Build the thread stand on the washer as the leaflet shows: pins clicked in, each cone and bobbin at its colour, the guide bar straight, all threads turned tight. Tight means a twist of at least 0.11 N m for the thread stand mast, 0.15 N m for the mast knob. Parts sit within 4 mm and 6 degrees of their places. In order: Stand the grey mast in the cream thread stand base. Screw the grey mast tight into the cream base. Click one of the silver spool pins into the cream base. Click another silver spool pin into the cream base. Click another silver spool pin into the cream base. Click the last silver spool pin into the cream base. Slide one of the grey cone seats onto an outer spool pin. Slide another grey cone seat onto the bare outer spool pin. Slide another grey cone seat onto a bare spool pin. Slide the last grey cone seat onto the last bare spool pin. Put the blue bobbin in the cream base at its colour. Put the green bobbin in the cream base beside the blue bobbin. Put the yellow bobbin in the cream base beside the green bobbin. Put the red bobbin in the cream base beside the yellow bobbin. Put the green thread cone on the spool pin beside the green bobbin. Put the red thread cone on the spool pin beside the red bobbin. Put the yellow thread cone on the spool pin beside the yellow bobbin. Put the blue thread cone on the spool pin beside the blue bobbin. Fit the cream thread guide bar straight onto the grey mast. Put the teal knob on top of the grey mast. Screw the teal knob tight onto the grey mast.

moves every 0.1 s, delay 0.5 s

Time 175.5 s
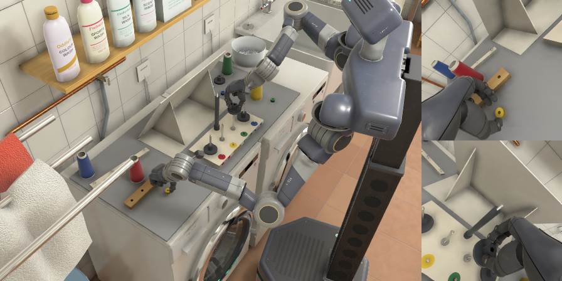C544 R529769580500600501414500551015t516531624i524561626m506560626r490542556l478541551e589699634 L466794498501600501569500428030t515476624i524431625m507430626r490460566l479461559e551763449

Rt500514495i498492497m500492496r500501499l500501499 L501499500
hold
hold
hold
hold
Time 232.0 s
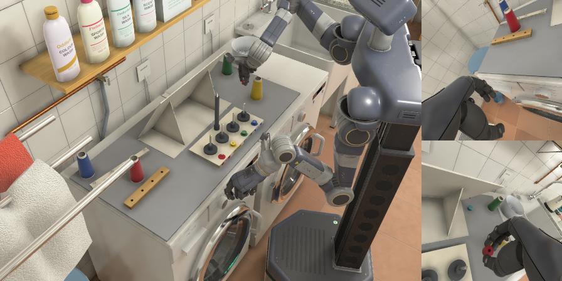C544 R540754599500600501483499598012t515532624i524559625m506559625r490542556l478542551e582684640 L532778477500600500598500518051t515486624i524420625m507420625r490460566l479461560e614780482

R482529454500503500500e480528451
R479530456499503501500e485530453
R478530458499502501500e490530452
R478530461e495531453
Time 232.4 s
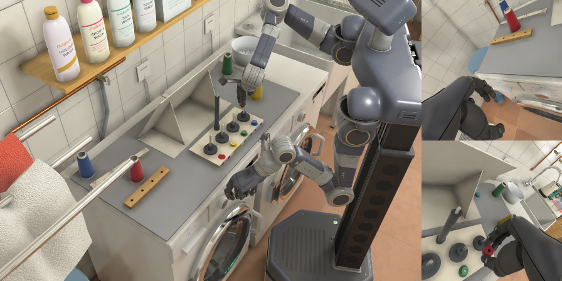C544 R535763575500600500495500600012t515532624i524559625m506559625r490542556l478542551e565682616 L532778476500600500598500518051t515486624i524420625m507420625r490460566l479461560e614780482

R482526469e499526460
R486519478
R490512486499500501500
R494508492
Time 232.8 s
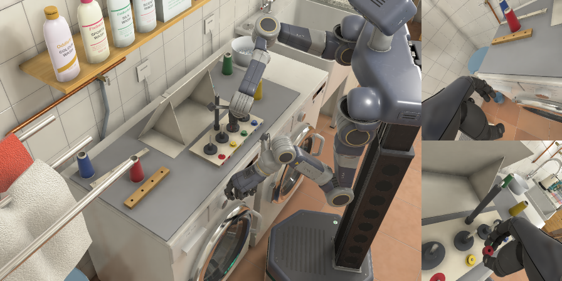C544 R526776554500600500501500600012t515532624i524559625m506559625r490542556l478542551e556693593 L532778476500600500598500518051t515486624i524420625m507420625r490460566l479461560e614780482

R497504495
R499502497
R500501499
Rt501512497m500496499r500501499
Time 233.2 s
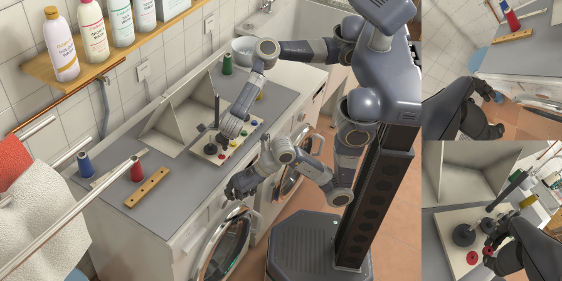C544 R519787541500600501501499600012t515532624i524559625m506559625r490542556l478542551e555705575 L532778476500600500598500518051t515486624i524420625m507420625r490460566l479461560e614780482

hold
R501499501
hold
hold
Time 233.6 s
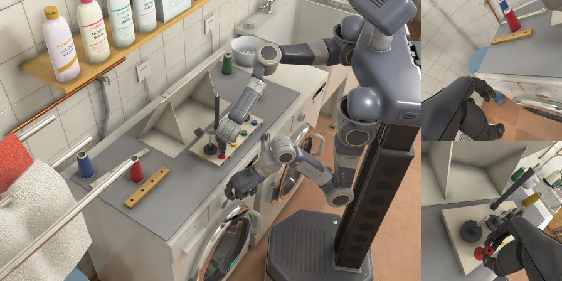C544 R517789539500600500501500600012t515532624i524559625m506559625r490542556l478542551e556708571 L532778476500600501598500518051t515486624i524420625m507420625r490460566l479461560e614780482

hold
hold
R501500502 L502499502
hold
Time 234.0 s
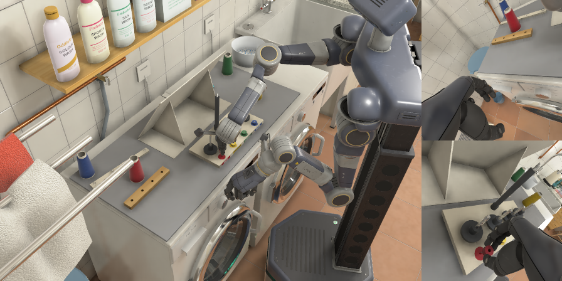C544 R517789539500600500501500600012t514532624i524560625m506559625r490543556l478542551e556708571 L532778476500600501598500518051t515486624i524420625m507420625r490460566l479461560e614780482

R501500502
L501500501
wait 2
R501501500 L501499501
R501502500
R501504501500500499500
R501505501
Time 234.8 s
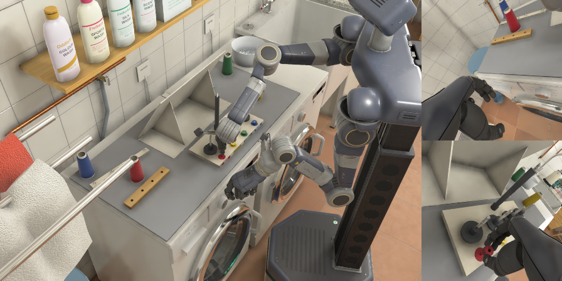C544 R517789540500600500501500600012t514532624i524560625m506559625r490543556l478542551e556708571 L532778477500600501598500518051t515486624i524420625m507420625r490460566l479461560e614780482

R501505501
R501505501
R502505500
R502505500
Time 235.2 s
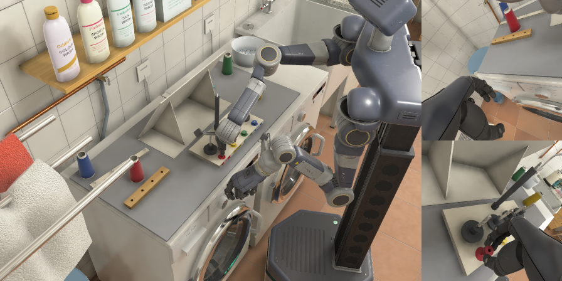C544 R517790539500600500501500600012t514532624i524560625m506559625r490543556l478542551e556708571 L532778477500600501598500518051t515486624i524420625m507420625r490460566l479461560e614780482

R501505501
R501505501
R501505501t503511497i499493498m500495498
R501504501
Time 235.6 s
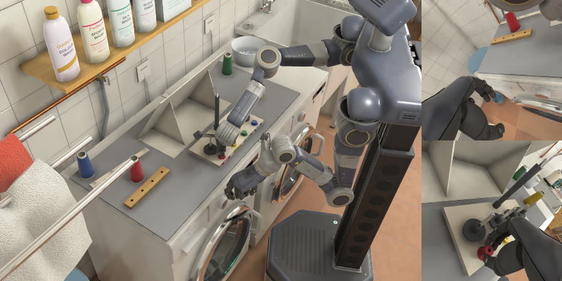C544 R516792539501600500502500600012t514532624i524559625m506559625r490543556l478542551e556710570 L532778477500600501598500518051t515486624i524420625m507420625r490460566l479461560e614780482

hold
hold
R501501501500502501500t501507498i499496499m500497499
R501501501500503500500t500501500i500499500m500499500
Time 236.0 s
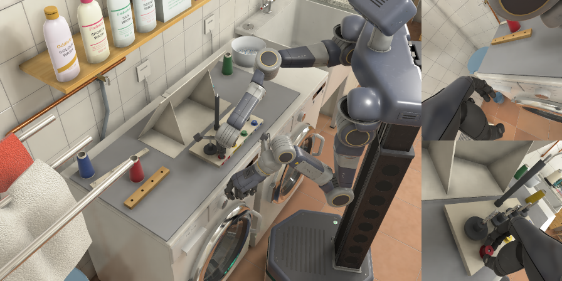C544 R517795539501600500501500600012t514532624i524560625m506559625r490543556l478542551e556712569 L532778477500600501598500518051t515486624i524420625m507420625r490460566l479461560e614780482

R501500501500502500500t500499500i500501500m500501500
Rt500498500i500503500m500503500
Rt500497500i500504500m500504500
Rt500496500i500504500m500504500
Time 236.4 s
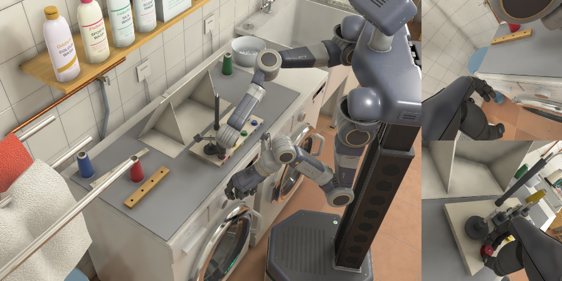C544 R516796539500600500502500600012t515532624i524559625m506559625r490543556l478542551e556713569 L532778477500600501598500518051t515486624i524420625m507420625r490460566l479461560e614780482

R502496501t501496500i500504500m500503500
R502492501t501496500i500504500
R501489501t501500500i500503500m500502500r500498502l500499501e499490500
R501489500t500501500i500501500r500498506l501498505e499492499
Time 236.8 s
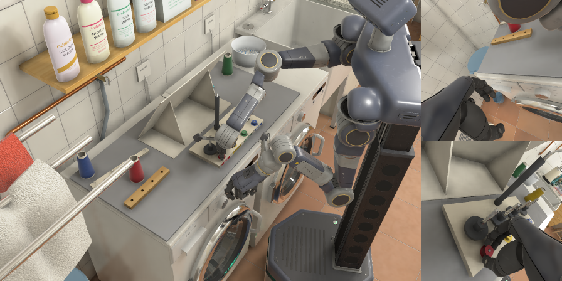C544 R516796539500600501504499600016t514530624i524561625m506561625r490543556l478542551e556713569 L532778477500600501598500518051t515486624i524420625m507420625r490460566l479461560e614780482

R501493500r500499505l500499504
Ri499500500r500500503l500499503
Rr500501504l500500502
hold
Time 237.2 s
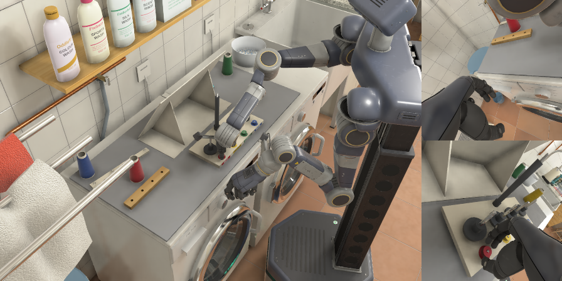C544 R517793540500600500504500600024t515526624i524566625m506565625r490543556l478542551e556712569 L532778477500600501598500518051t515486624i524420625m507420625r490460566l479461560e614780482

R503498502t500495500i500504500m500505500r500500502l501500502
R510489508500502500500t500487500i500513500m500513500r500500502
R517480516500505500500m500512500l500500502
R522472528500507500500t500492500m500508500r500499501
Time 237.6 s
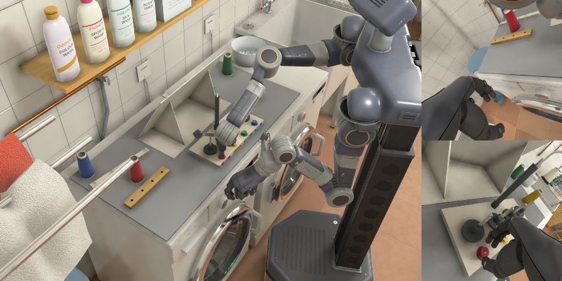C544 R516791539500600500504500600024t515527624i524567625m506566625r490541561l478540556e556710570 L532778477500600501598500518051t515486624i524420625m507420625r490460566l479461560e614780482

R524468537500506500500r500499501l500500501e499472546
R523470544500505500500e503471548
R520473549500504499500e508468546
R516477552500503499500e513466543
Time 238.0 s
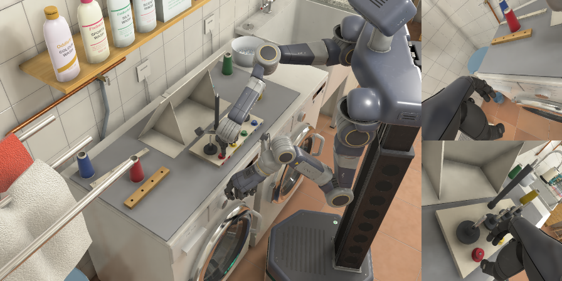C544 R519788542500600501507499600041t515519624i524575626m507575626r490541565l479540558e555708572 L532778477500600501598500518051t515486624i524420625m507420625r490460566l479461560e614780482

R513480554e518470545
R510484556e521477545
R508487557e524481543
R506490557e526487542
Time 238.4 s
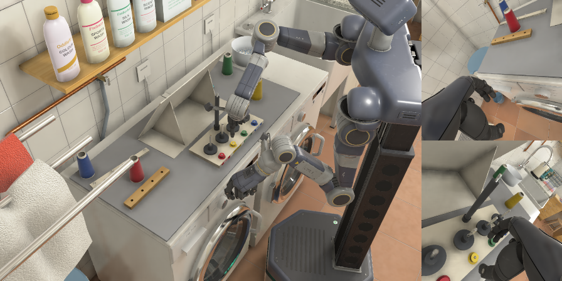C544 R529775558500600500515500599051t515514624i523580625m507580625r490540566l478540559e555697591 L532778477500600501598500518051t515486624i524420625m507420625r490460566l479461560e614779482

R504492557e527493540
R502493557500499500500e529497539
R501495557500498500500e531508540
R500498558e532519540
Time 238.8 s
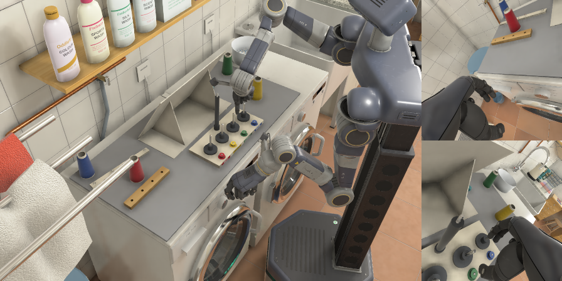C544 R533767583500600500517500599051t515514624i523580625m507580625r490540566l478540559e563683612 L532778477500600501598500518051t515486624i524420625m507420625r490460566l479461560e614780482

R499499558500499500500e532524536
R498500557501498500500e531519529
R497502557e528514522
R496503557501499501500e524508516
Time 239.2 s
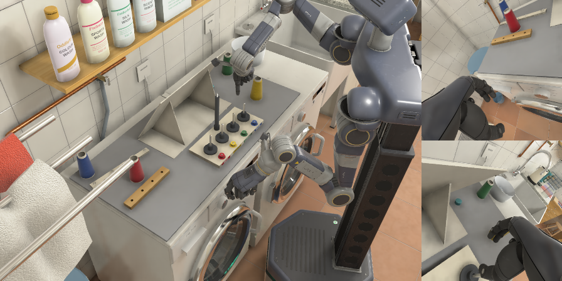C544 R534764608500600499516501599051t515514624i523580625m507580625r490540566l478540559e575679630 L532778477500600501598500518051t515486624i524420625m507420625r490460566l479461560e614780482

R496503556500499501500e521509513
R495505556
R494506556501499500500
R493507556e507509504
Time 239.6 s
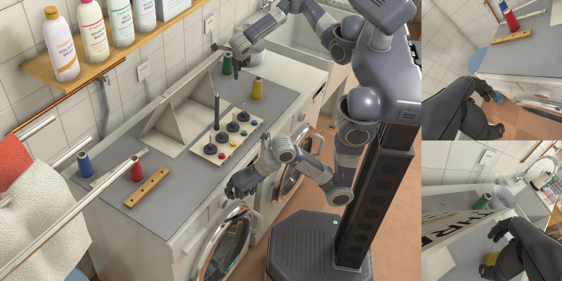C544 R534764634501600500513500599051t515514624i523580625m507580625r490540566l478540559e590687646 L532778477500600500598500518051t515486624i524420625m507420625r490460566l479461560e614780482

R493507554501499501500e502508502
R494507544e500510501
R495505533e498510500
R496503520e496504498
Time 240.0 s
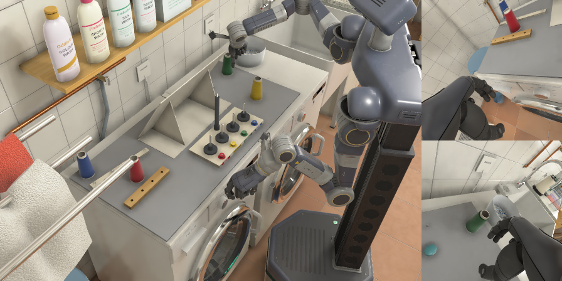C544 R531766660501600499512501599051t515514624i523580625m507580625r490540566l478540559e600692653 L532778477500600500598500518051t515486624i524420625m507420625r490460566l479461560e614780482

R497501511e495502498
R499499504
hold
hold
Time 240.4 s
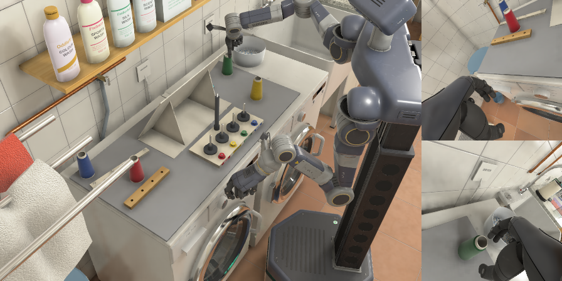C544 R528770683501600499511500599051t515514624i523580625m507580625r490540566l478540559e601696654 L532778477500600500598500518051t515486624i524420625m507420625r490460566l479461560e614780482

hold
hold
hold
hold
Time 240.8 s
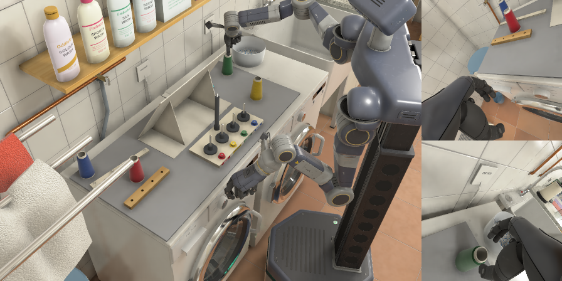C544 R527771688500600500511500599051t515514624i523580625m507580625r490540566l478540559e600698654 L532778477500600500598500518051t515486624i524420625m507420625r490460566l479461560e614780482

R500499497
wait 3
R499498497500499500500
R497498496
R498503496
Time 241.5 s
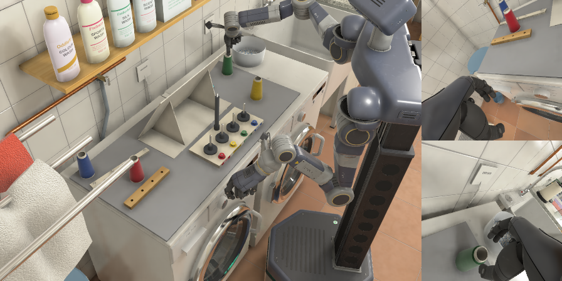C544 R527771687500600500511500599051t515514624i523580625m507580625r490540566l478540559e600698654 L532778477500600500598500518051t515486624i524420625m507420625r490460566l479461560e614780482

R500509498
R501514499
R501516499
R501514498
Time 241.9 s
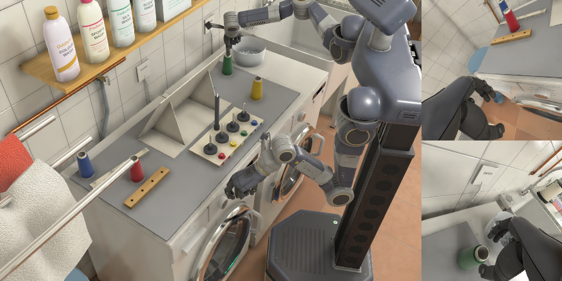C544 R526770687500600500510500599051t515514624i523580625m507580625r490540566l478540559e600698654 L532778477500600500598500518051t515486624i524420625m507420625r490460566l479461560e614780482

R501511498
R501505499
R501501499
hold
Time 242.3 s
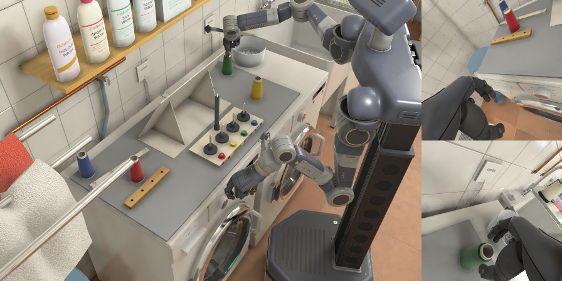C544 R526775686500600500510500599051t515514624i523580625m507580625r490540566l478540559e599700653 L532778477500600500598500518051t515486624i524420625m507420625r490460566l479461560e614780482

hold
R501500500t500505500i500496500m500495500
Rt500513500i500488500m500488500
Ri500488500m500488500
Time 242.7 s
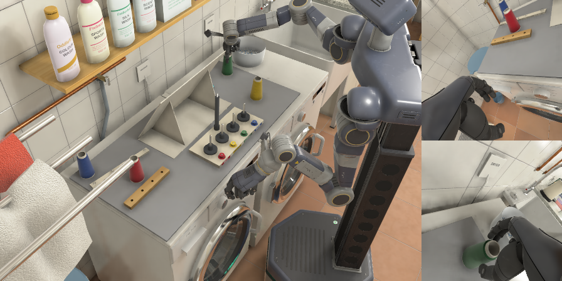C544 R526780686500600500510500600051t515514624i523580625m507580625r490540566l478540559e598703653 L532778477500600500598500518051t515486624i524420625m507420625r490460566l479461560e614780482

R501499499t500503500i500499500m500498500
Rt501507498i500499499m500498498r500500498l501500499
Rt501514496i499496498m499495497r500500497l501500497
Rt501514497i499494499r500500497
Rt501514497i499491499m500492498r500500497l501500498
Rr500500497l501500498
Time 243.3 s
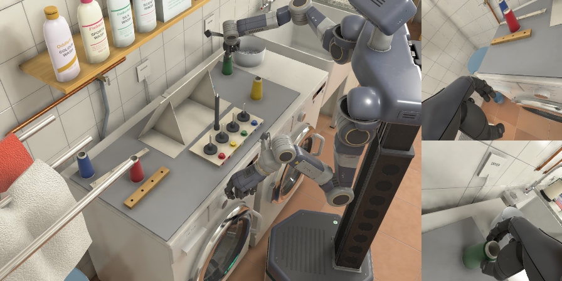C544 R526780686500600500510500599035t515521625i524571626m507571626r490540566l478540559e598704653 L532778477500600500598500518051t515486624i524420625m507420625r490460566l479461560e614780482

R501498499r500500497l500500498
R501493498r500500497l500500498
R502487495500499500500
R504482486500497500500i499493498r500501497l500501498e507486502
